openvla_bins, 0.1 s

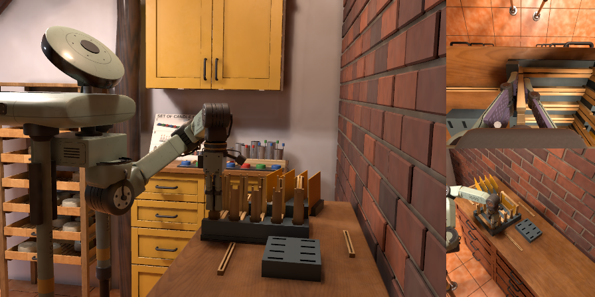R -23 153 1309, -1 99 12, 17 -12 98, 8. Base. Camera 411, 2 -99 -12

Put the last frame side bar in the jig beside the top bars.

128 130 128 128 128 128 0 128 128 128
